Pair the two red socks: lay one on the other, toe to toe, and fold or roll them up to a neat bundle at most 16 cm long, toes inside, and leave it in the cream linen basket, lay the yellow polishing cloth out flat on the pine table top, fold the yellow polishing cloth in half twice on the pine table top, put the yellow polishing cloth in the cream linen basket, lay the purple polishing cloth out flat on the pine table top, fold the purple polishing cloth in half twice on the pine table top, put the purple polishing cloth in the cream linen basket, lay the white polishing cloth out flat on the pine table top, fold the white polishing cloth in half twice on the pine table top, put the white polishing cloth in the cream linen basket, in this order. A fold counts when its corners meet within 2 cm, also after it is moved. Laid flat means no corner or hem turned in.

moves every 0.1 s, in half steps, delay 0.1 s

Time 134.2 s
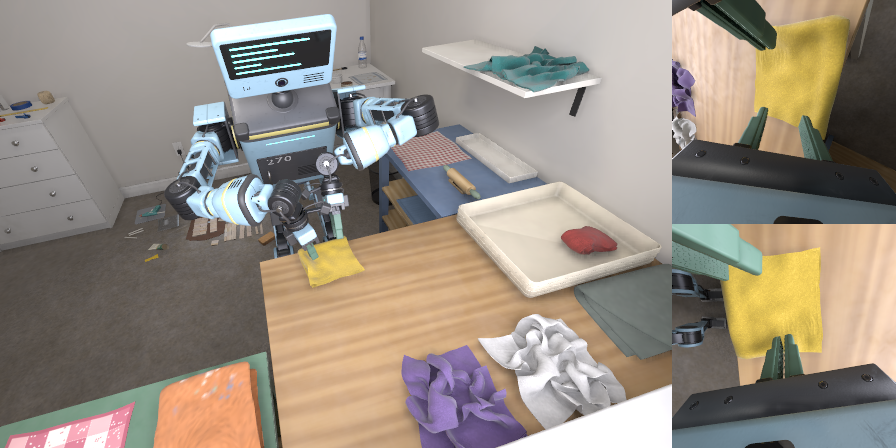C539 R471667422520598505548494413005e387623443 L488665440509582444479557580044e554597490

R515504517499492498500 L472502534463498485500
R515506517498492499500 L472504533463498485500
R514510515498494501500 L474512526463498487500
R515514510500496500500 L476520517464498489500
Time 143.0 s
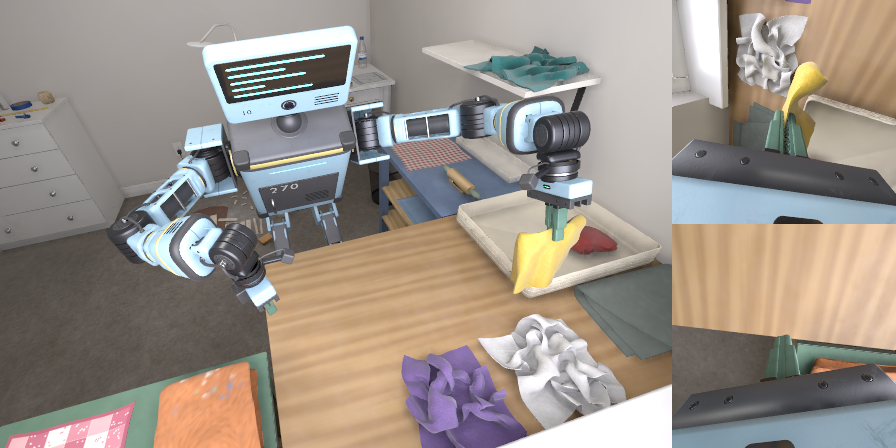C539 R450656367511599508556500417000e376616395 L605624380508594467477534591004e591594471

hold
hold
hold
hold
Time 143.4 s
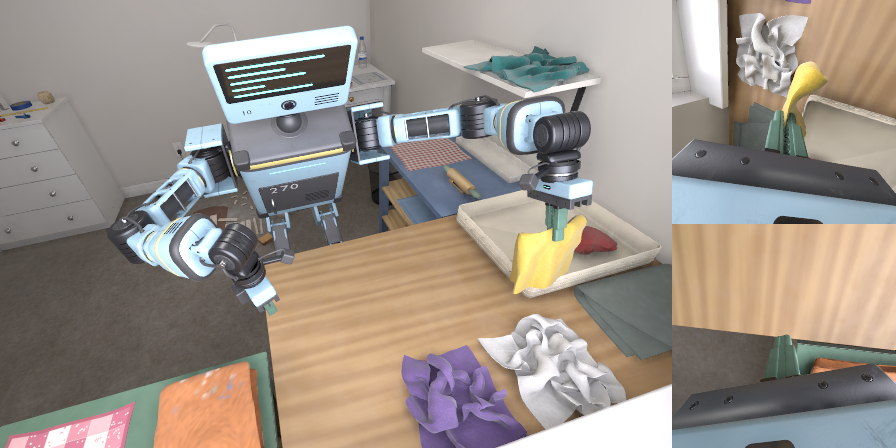C539 R450656367511599508556500417000e376616395 L605624380508594467477534591004e591594471

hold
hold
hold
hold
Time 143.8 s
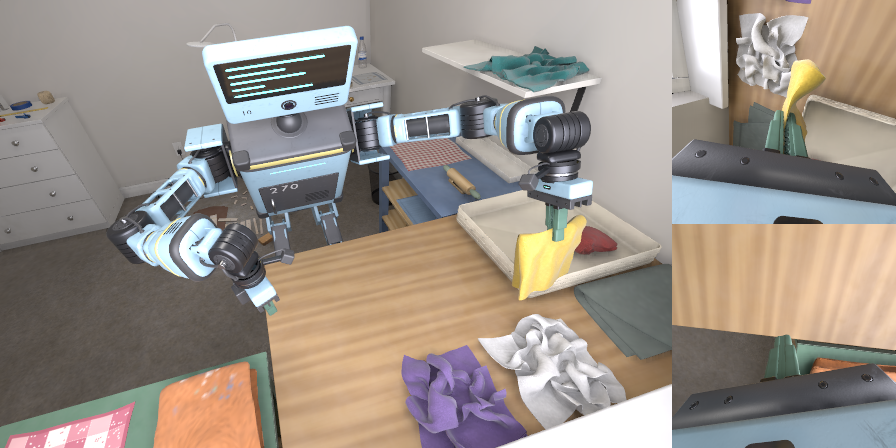C539 R450656367511599508556500417000e376616395 L605624380508594467477534591004e591594471

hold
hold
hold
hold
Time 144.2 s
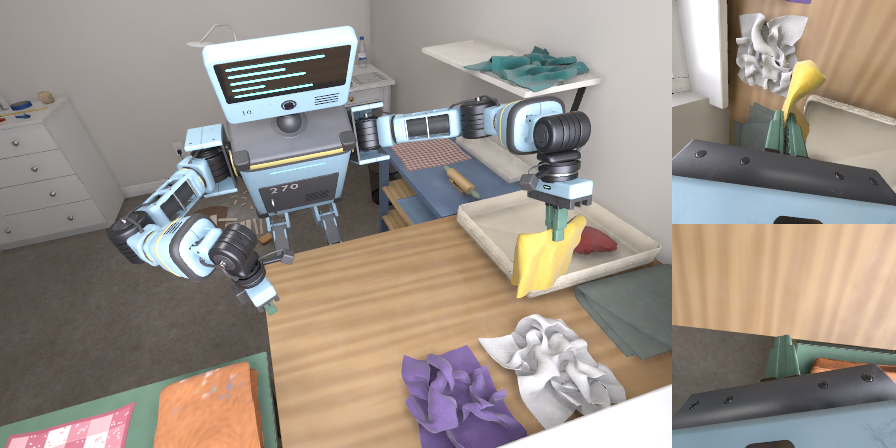C539 R450656367511599508556500417000e376616395 L605624380508594467477534591004e591594471

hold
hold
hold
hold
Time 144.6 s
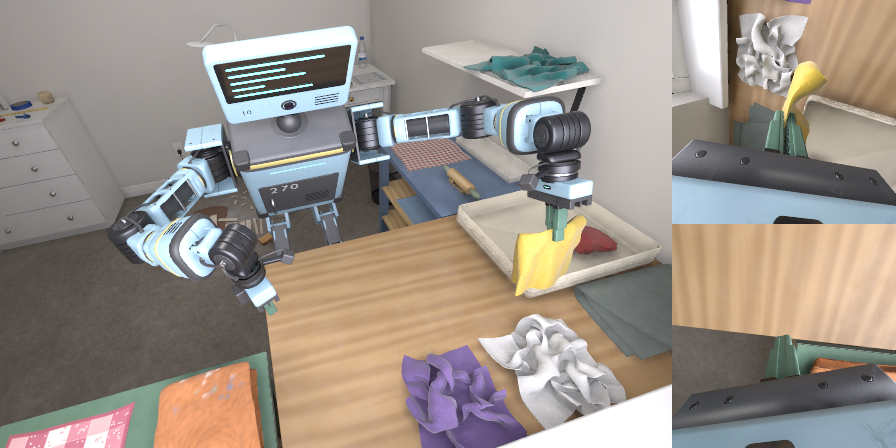C539 R450656367511599508556500417000e376616395 L605624380508594467477534591004e591594471

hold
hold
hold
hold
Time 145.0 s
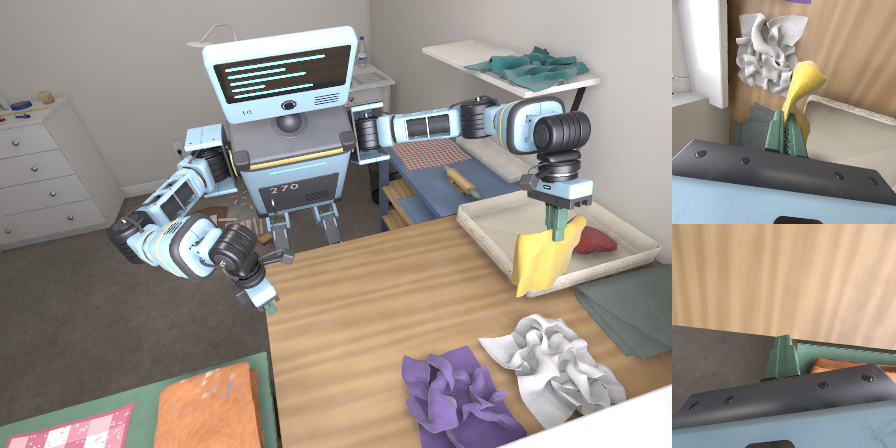C539 R450656367511599508556500417000e376616395 L605624380508594467477534591004e591594471

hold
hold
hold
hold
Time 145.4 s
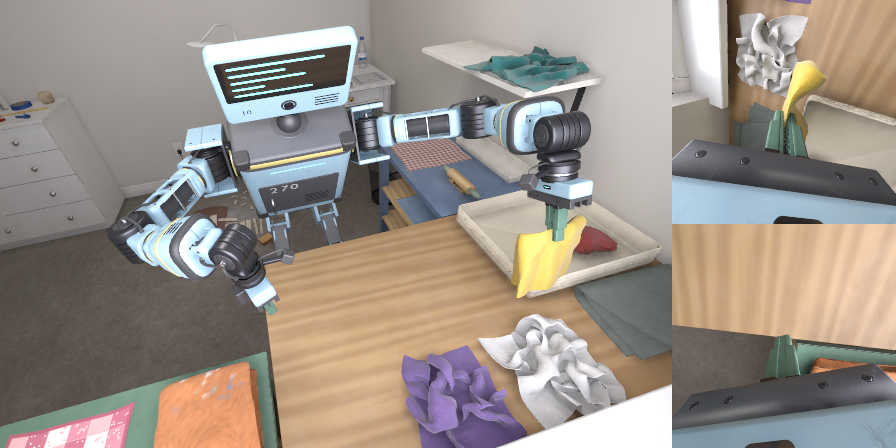C539 R450656367511599508556500417000e376616395 L605624380508594467477534591004e591594471

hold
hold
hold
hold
